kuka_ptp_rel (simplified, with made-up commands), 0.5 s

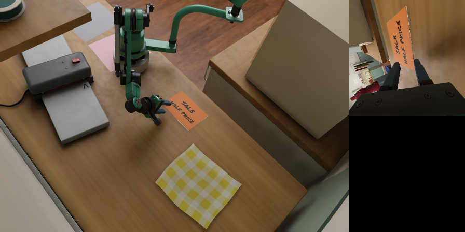R joints -7 45 158 -135 -112 -27, 232 148 42, -45 61 -65, 49 -45 -75, 28. Camera 814 81 947, -52 10 -85, -4 99 14

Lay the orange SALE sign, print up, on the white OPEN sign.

PTP_REL {A1 2.63, A2 -9.75, A3 -11.17, A4 -0.88, A5 -1.86, A6 -2.08}
GRIP(76.0)
